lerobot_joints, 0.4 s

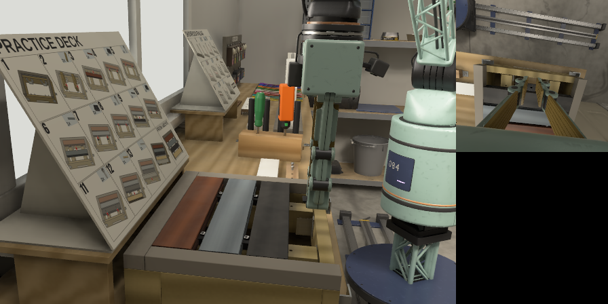R joints -35 52 64 0 64 64, 840 562 132, 1 1 -100, 49 87 1, 23. Torso joints 17. Base. Camera 1223 1127 388, -35 -89 -28, -93 36 3
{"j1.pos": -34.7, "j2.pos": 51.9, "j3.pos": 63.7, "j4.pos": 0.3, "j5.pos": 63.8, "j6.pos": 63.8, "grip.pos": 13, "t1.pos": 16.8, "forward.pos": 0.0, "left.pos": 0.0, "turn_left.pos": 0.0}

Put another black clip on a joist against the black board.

{"j1.pos": -34.8, "j2.pos": 52.0, "j3.pos": 63.2, "j4.pos": 0.0, "j5.pos": 64.6, "j6.pos": 64.0, "grip.pos": 0, "t1.pos": 16.8, "forward.pos": 36.5, "left.pos": 65.9, "turn_left.pos": 0.0}
